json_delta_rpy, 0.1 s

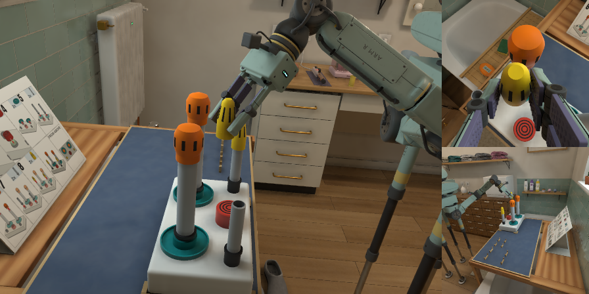R 728 356 344, 53 40 -75, 61 -79 1, 33. Base. Camera 739 969 603, 0 -89 -46, -100 -4 8

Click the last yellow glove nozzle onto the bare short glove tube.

{"arm": {"position": {"x": -7.3, "y": 15.3, "z": -17.0}, "rotation": {"roll": 0.0, "pitch": -0.1, "yaw": 1.8}, "grip": 0.18}}
